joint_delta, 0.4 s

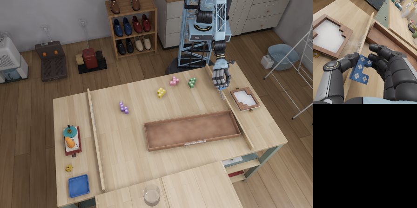R joints 7 19 13 133 -7 -26 58, 741 81 961, 80 16 -57, 46 -78 42, 23, tips 0 -27 175, 30 19 177, 0 19 177, -30 30 179. Torso joints 396. Base. Camera 1806 -381 2241, -57 -1 -82, -2 100 0

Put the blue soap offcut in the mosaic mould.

R651525621474150509671485t500507498i500500500m500500500r500486497 B500500500
